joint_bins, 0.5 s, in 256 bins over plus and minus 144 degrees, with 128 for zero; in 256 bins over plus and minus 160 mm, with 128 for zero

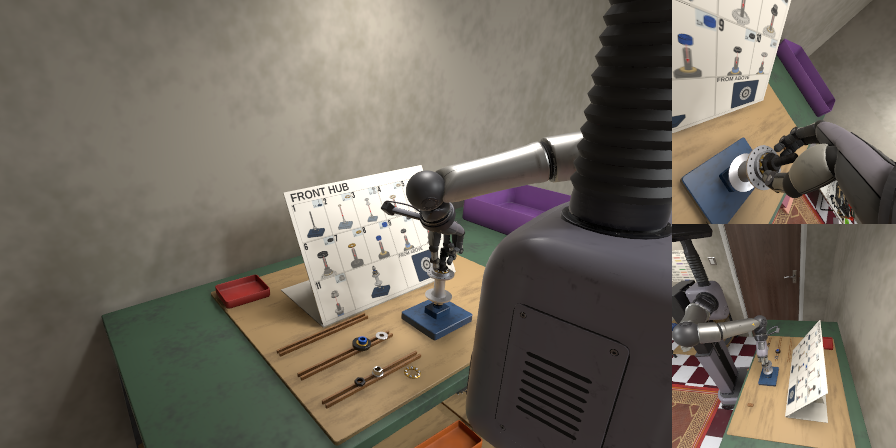R joints 133 74 35 121 -114 -99 132, 396 -357 153, -1 1 -100, 1 -100 -1, 26, tips 13 20 104, 20 58 105, 6 58 105, -8 34 55. Torso joints 842. Base. Camera -15 343 549, 67 -65 -37, -70 -72 -1

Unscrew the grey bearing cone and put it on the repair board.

125 123 129 121 138 126 140 83 128 128 128 128 128 128 128 128 128 128 128 128 128 128 128 128
